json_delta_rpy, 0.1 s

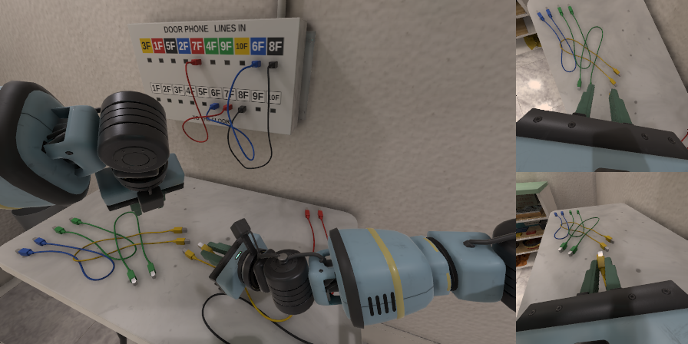R 557 120 809, 53 77 -36, 85 -50 19, 12. L 556 225 939, 40 35 -85, 62 -79 -3, 28. Base. Head 2 31. Camera 241 3 1206, 86 3 -51, 3 -100 0

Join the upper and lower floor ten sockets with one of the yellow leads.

{"right": {"grip": 0.00}, "base": {"forward": -5.6, "left": 1.2, "turn_left": -0.7}}
